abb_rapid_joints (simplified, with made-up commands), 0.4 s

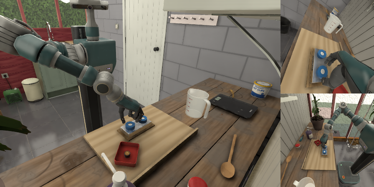R joints 125 43 -139 114 -63 24 164, 485 -71 88, -1 0 -100, 45 89 -1, 44, tips 11 18 124, 25 76 125, 7 77 126, -10 43 56, -22 42 51. Torso joints 624. Base. Camera 926 -426 507, -65 61 -45, 67 74 3
MoveAbsJ [125.0,43.0,-139.5,114.3,-62.8,23.7,163.6], v10, fine, tool0;
g_MoveTo 43.7;
Set_thumb [11.5,18.0,124.2];
Set_index [24.8,76.0,125.4];
Set_middle [7.2,77.3,125.5];
Set_ring [-10.4,42.7,55.9];
Set_little [-21.6,41.8,51.1];
Set_torso [623.8];
Set_base [0.0,0.0,0.0];

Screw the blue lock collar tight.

MoveAbsJ [126.6,49.5,-129.9,114.8,-53.9,38.6,149.8], v200, fine, tool0;
g_MoveTo 66.5;
Set_thumb [14.6,6.0,124.3];
Set_index [24.3,86.7,125.4];
Set_middle [6.7,87.5,125.5];
Set_ring [-10.3,40.4,61.7];
Set_little [-20.9,39.3,58.1];
Set_base [-0.2,-0.1,0.0];
